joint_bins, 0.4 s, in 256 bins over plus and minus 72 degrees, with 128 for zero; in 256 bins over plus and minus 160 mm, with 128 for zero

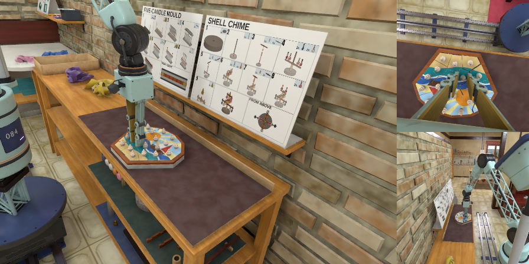R joints 9 37 113 0 30 127, 722 -113 59, 0 0 -100, -69 72 0, 28. Torso joints 22. Base. Camera 975 -872 522, -4 88 -48, 99 8 7

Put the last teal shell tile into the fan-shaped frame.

128 124 127 128 133 128 40 128 128 128 128
